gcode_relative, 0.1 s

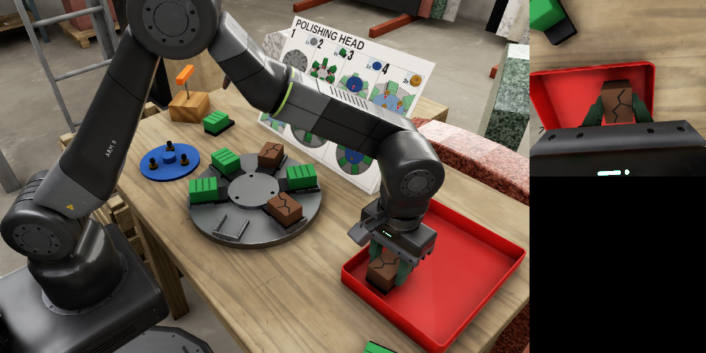R 482 -397 42, -1 0 -100, -4 100 0, 44. Base. Camera 67 -642 631, 44 63 -64, 79 -61 -6

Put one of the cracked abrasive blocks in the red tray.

G91 G1 X-0.8 Y-0.2 Z-2.5 A0.0 B0.0 C0.0 S33.6
